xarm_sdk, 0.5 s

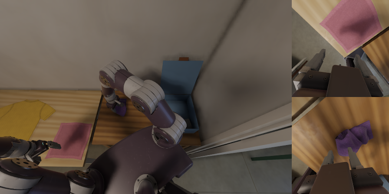R 449 -54 91, -2 0 -100, 60 -80 -1, 48. L 348 379 182, 0 -1 -100, 7 -100 1, 94. Base. Head -33 58. Camera 0 -35 872, 44 -29 -85, -54 -84 0
right.set_servo_cartesian([449.1, -54.4, 91.4, -179.2, 0.8, 36.6])
right.set_gripper_position(431)
left.set_servo_cartesian([347.8, 379.2, 181.5, 179.4, 0.1, 4.0])
left.set_gripper_position(849)
base.move(0.0, 0.0, 0.0)
head.move(-33.0, 58.0)

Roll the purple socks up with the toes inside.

right.set_servo_cartesian([445.3, -51.4, 85.2, -181.3, 0.5, 33.7])
left.set_servo_cartesian([347.8, 379.0, 181.6, 179.4, 0.1, 4.0])
base.move(0.0, 0.1, 0.0)
